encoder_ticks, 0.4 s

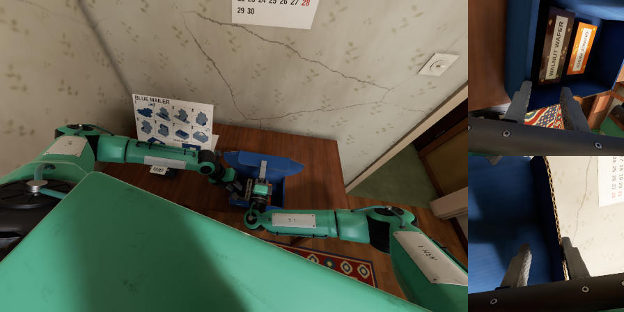R joints 50 10 -117 91 -55 -96 26, 511 67 217, 96 19 20, -19 -4 98, 40. L joints 45 53 -88 109 63 -37 66, 434 154 101, 11 -53 -84, 14 -83 54, 38. Torso joints 827. Base. Head 22 55. Camera 111 35 830, 54 21 -82, 37 -93 1
2617,2159,719,3084,1421,960,2338,40,2557,2648,1042,3291,2768,1626,2804,38,827,0,0,2048,2297,2673

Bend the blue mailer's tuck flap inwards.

2638,2298,705,3318,1522,983,2292,40,2556,2648,1042,3291,2770,1626,2806,40,827,0,0,2048,2297,2673
